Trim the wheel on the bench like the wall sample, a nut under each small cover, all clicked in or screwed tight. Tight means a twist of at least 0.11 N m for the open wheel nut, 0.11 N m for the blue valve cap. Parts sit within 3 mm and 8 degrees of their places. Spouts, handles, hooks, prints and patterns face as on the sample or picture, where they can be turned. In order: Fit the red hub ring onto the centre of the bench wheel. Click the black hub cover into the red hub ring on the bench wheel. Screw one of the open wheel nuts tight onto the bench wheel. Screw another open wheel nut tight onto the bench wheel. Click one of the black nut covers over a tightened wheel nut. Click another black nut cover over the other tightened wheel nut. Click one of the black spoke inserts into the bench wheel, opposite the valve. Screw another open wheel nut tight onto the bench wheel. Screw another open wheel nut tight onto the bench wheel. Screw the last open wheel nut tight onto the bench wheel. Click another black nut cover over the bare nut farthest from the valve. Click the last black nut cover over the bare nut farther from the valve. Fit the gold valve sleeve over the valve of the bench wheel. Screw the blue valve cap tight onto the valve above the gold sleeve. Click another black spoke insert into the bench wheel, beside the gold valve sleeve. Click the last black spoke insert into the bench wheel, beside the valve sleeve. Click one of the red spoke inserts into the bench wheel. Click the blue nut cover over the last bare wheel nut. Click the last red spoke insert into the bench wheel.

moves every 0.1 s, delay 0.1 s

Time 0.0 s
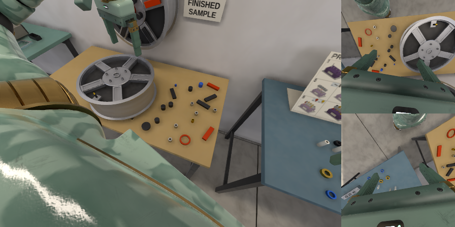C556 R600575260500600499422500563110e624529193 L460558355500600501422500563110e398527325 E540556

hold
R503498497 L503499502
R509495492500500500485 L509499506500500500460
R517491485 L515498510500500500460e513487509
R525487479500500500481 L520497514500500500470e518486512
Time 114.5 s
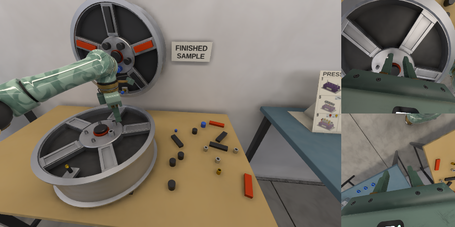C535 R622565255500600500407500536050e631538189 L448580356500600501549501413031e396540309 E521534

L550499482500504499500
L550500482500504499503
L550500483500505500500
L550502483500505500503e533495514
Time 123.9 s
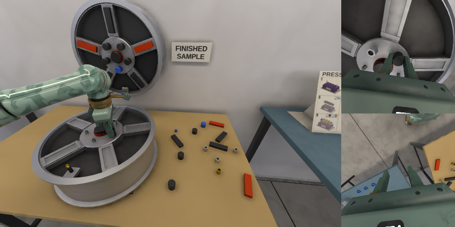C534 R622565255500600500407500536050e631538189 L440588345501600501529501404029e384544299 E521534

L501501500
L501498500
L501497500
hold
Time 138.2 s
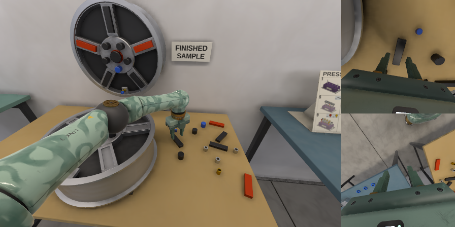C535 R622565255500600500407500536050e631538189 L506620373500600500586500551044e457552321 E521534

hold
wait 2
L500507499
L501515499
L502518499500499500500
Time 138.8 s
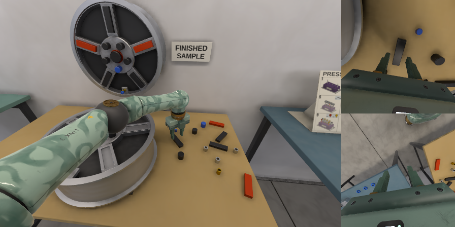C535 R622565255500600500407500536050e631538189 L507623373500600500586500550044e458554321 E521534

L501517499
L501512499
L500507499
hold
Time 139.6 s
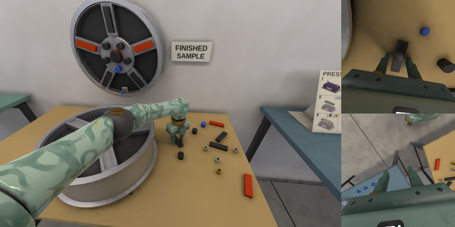C535 R622565255500600500407500536050e631538189 L507630373500600500586500551042e460558320 E521534

L500499500500500500460
L500499500500500499490
L500499499500500499490
L499500499500500500490
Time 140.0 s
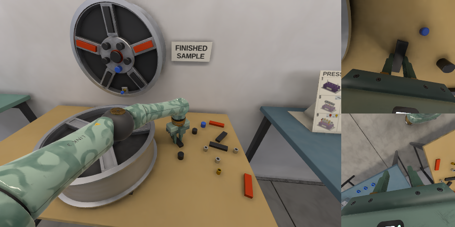C535 R622565255500600500407500536050e631538189 L507630373501600500586499551025e460558320 E521534

hold
hold
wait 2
L500490500
L500480500500499500500
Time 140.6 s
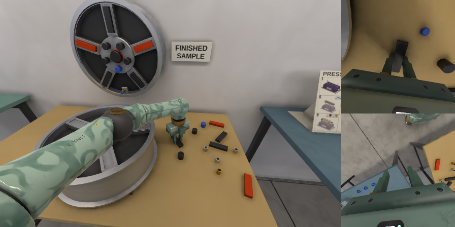C535 R622565255500600500407500536050e631538189 L507629373500600500586500551025e459557320 E521534

L500473500500494500500
L499471501500488500500
L496471502500483500500
L494472501500482500500e492480504
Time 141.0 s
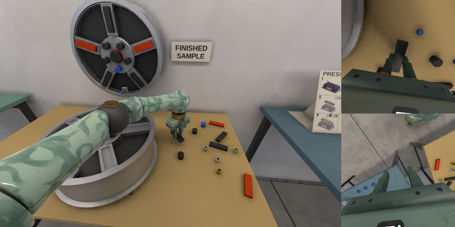C535 R622565255500600500407500536050e631538189 L507618373501600500578499562025e456551322 E521534

L492472501500482500500
L490472501500481500500
L489473501499481500500
L488474501499482500500
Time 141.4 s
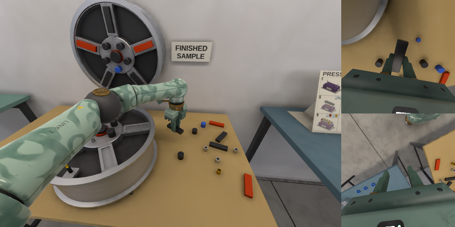C535 R622565255500600500407500536050e631538189 L503606374500600501557499582025e451542323 E521534

L488474501500482500500
L488473501500481500500
L487474501500481501500
L487475502500482501500
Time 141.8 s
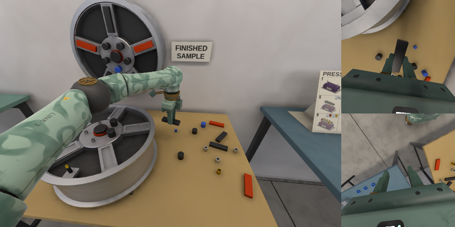C535 R622565255500600500407500536050e631538189 L498594375501600501532499595025e446535323 E521534

L485475502500482500500
L483476502499481500500
L480479502499481500500e488484497
L478481503500482500500
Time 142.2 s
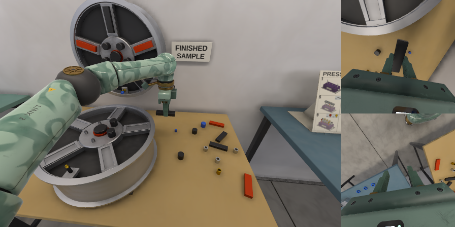C535 R622565255500600500407500536050e631538189 L491584376500600500503500600025e440528322 E521534

L477483503500482500500
L475486503500481500500
L474489504500481500500
L473492504500482501500
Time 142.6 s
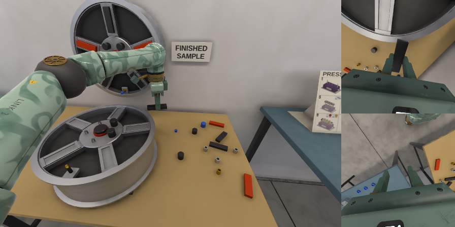C535 R622565255500600500407500536050e631538189 L480577377501600500474500597025e433524321 E521534

L472495504500482501500
L472497504500482500500
L472498504500482500500
L472499504500481500500
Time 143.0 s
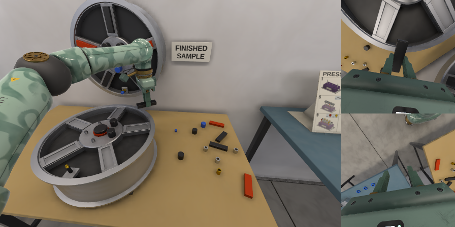C535 R622565255500600500407500536050e631538189 L468575379500600500448500586025e425523319 E521534

L472500504500481500500
L471500504500482500500
L472499504500482500500
L472499504500482501500
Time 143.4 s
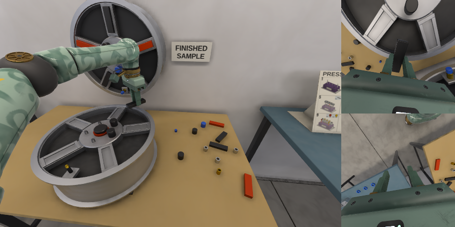C535 R622565255500600500407500536050e631538189 L455575381501600500426500567025e419523317 E521534

L471500504500481501500
L472501504500481500500
L472503504500482500500
L473504504501482500500
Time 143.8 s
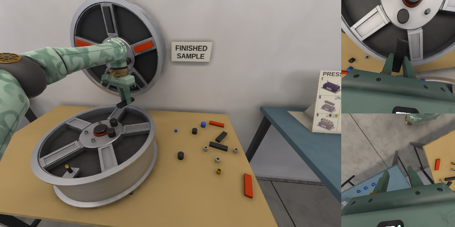C535 R622565255500600500407500536050e631538189 L443576383500600500410500543025e414524316 E521534

L474508504501481501500e489509498
L476513503500482501500e491511499
L482518503500485500500e493512500
L489519502500488500500e495510499
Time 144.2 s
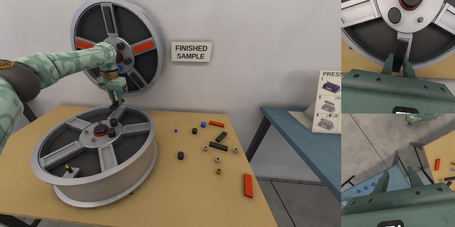C535 R622565255500600500407500536050e631538189 L432580385500600500401500517025e410528315 E521534

L494515500e497506500
L498510499
hold
L500501500
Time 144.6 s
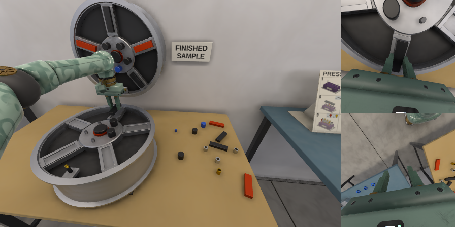C535 R622564254500600500407500536050e631538189 L430586385500600500400500509025e409530315 E521534

hold
L500499499500499500500
hold
hold
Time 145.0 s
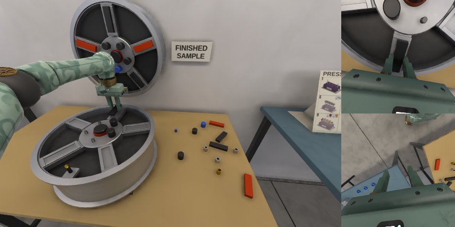C535 R622564255500600500407500536050e631538189 L430587385500600500400500508025e409530315 E521534

hold
L500501500501500499500
L501503499
L501504499
L500504499501499500500
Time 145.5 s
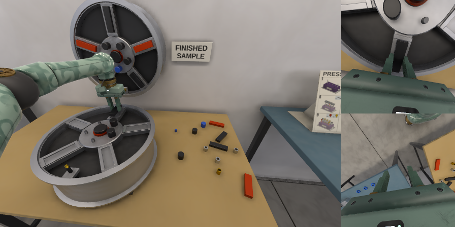C535 R622564255500600500407500536050e631538189 L430588385501600501400501508025e408530315 E521534

L500504500
L500504500
L500504500
L500504499
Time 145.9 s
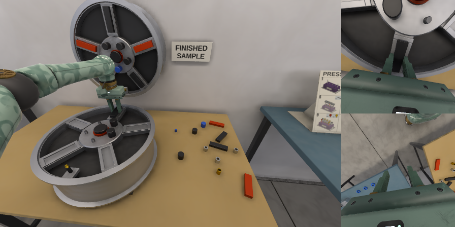C535 R622564255500600500407500536050e631538189 L430590385501600501400501507025e408531315 E521534

L499505499
L499507500
L499509500
L499510500
